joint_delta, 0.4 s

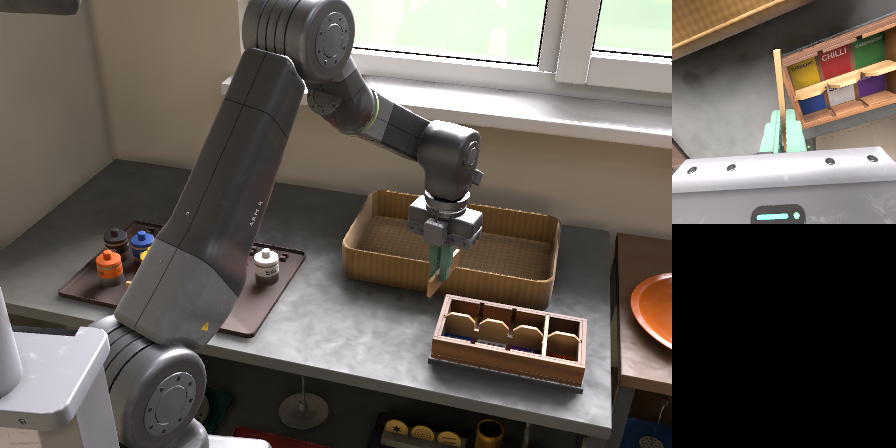R joints 30 50 72 0 57 -5, 524 -347 136, 1 0 -100, -43 -90 -1, 5. Torso joints 479. Base. Camera -540 -289 858, 85 9 -51, 11 -99 0

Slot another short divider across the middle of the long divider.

R591542436496521305495 B500500500
